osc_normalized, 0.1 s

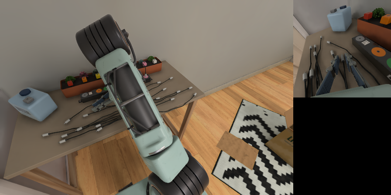R 535 145 802, 21 81 -54, 97 -25 0, 24. Base. Camera -7 100 1348, 63 -30 -71, -43 -90 0

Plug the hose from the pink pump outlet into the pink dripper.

[0.000, 0.000, 0.000, 0.000, 0.000, 0.000, 1.00, 0.000, 0.000, 0.000]
